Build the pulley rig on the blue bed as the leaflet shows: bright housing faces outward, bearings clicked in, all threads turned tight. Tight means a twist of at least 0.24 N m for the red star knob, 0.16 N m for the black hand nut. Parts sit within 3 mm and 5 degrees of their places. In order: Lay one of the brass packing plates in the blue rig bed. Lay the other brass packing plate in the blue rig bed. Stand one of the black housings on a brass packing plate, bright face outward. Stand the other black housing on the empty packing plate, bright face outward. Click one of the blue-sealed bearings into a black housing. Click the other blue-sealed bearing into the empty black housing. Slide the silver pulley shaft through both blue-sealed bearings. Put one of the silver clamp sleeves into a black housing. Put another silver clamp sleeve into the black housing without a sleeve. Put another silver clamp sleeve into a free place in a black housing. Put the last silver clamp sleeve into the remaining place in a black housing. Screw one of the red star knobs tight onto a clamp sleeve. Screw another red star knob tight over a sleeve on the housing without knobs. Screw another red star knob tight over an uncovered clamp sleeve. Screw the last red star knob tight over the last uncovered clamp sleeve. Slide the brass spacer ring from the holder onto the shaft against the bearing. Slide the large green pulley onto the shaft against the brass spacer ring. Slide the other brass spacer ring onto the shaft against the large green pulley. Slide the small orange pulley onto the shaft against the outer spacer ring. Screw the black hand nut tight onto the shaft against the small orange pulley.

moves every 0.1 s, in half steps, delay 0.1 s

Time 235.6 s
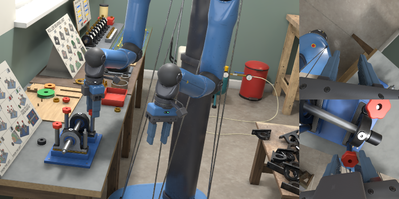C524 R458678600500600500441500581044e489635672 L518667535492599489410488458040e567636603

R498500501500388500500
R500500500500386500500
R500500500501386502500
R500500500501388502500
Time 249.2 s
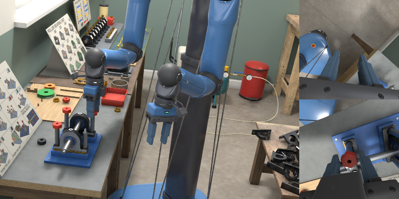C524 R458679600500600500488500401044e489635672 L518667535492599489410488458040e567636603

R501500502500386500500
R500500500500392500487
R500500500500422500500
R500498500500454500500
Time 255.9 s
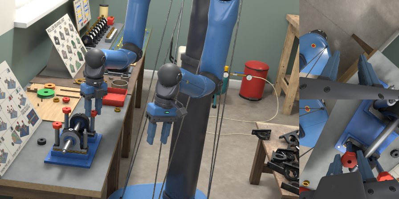C524 R458679600500600500416500446034e489635672 L518667535492599489410488458040e567636603

R501500502500614500500
R501500502500614500500
R501500502500614500500
R501500502500614500500
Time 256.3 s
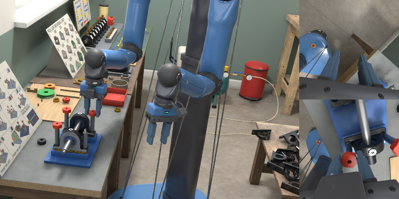C524 R457679600500600500404500529034e489635672 L518667535492599489410488458040e567636603

R503500500500614500500
R503500500500616500500
R503500500500614500500
R503500500500610500500
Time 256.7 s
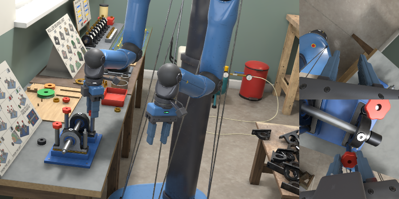C524 R457679600500600500461500592034e489635672 L518667535492599489410488458040e567636603

R503500500500588500500
R503500500500562500500
R502500499500536500500
hold
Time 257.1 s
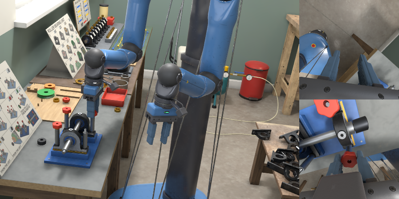C524 R457679600500600500525500597034e489635672 L518667535492599489410488458040e567636603

hold
R502500499500508500500
R502500499500514500500
R502500499500516500500
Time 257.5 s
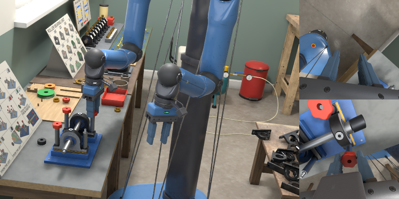C524 R457679600500600500532500595034e489635672 L518667535492599489410488458040e567636603

R502500499500514500500
hold
hold
R500500500500504500510
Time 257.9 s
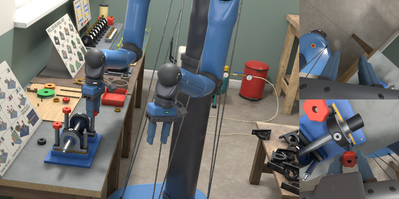C524 R458679600500600500538500592034e489635672 L518667535492599489410488458040e567636603

hold
hold
hold
hold
hold
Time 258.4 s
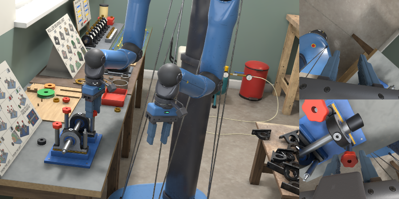C524 R458679600500600500539500592044e489635672 L518667535492599489410488458040e567636603

R500496500
R500484500
R498470504
R484454529498490501500
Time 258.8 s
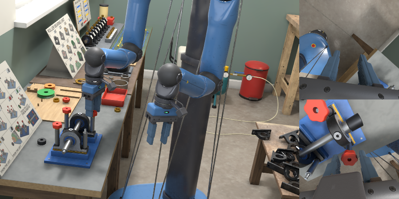C524 R457677600500600500540500592044e489635672 L518667535492599489410488458040e567636603

R468448561498480501500
R454472590500476500500
R448504609502476499500
R446524616502476499500
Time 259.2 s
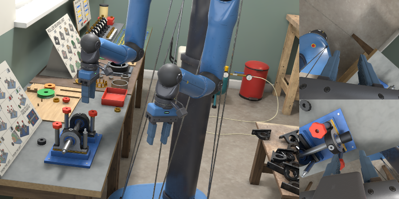C524 R450670615500600499526501596044e491636678 L518667535492599489410488458040e567636603

R445532614503476500505
R442536611501474502500
R444540610501474502500
R445542612501474502500
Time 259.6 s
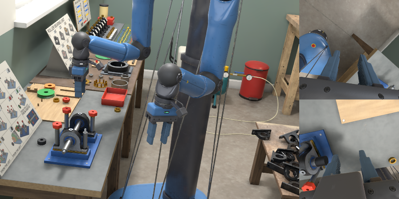C524 R437677640501600499508501600046e499636687 L518667535492599489410488458040e567636603

R445542612501474502500
R442544611501474502500
R443546608504476502500
R445546604504476502500
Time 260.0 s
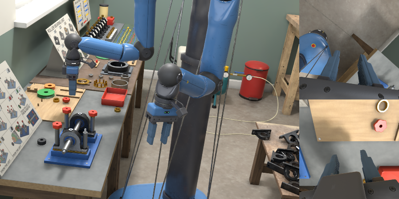C524 R426686664501600499488501599049e503635685 L518667535492599489410488458040e567636603

R452546597501476502500
R464542573501482502500
R479534543503488500500
R490518520
